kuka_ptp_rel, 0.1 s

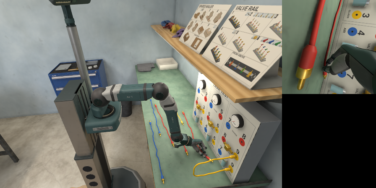R joints 10 77 91 -50 -66, 688 -134 14, 49 -65 -58, 80 60 0, 0, tips 17 33 126, 18 51 126, 7 44 63. Torso joints 780. Base. Camera 264 -769 909, 3 86 -52, 100 -7 -6

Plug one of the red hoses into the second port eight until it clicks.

PTP_REL {A1 0.03, A2 -1.30, A3 2.18, A4 -0.84, A5 -0.30}
SET_thumb({thumb_x 1.4, thumb_y 11.0, thumb_z -7.5})
SET_index({index_x 2.2, index_y -10.5, index_z -8.4})
